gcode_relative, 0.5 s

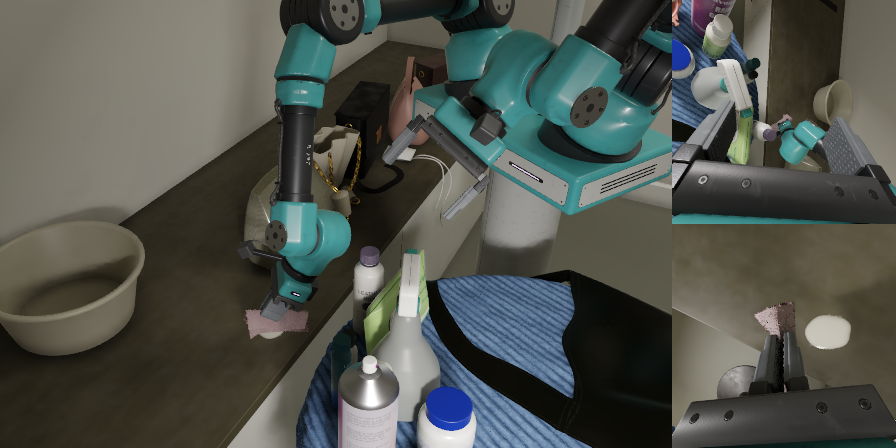R 646 15 98, 46 -21 -86, -41 -91 0, 6. L 552 303 485, 71 -12 -69, 36 -78 50, 94. Camera 1018 867 903, -43 -71 -55, -86 52 0

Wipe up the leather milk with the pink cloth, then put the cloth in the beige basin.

T1 G91 G1 X6.3 Y-15.6 Z-58.0 A-0.5 B-0.1 C-5.4 S0.0
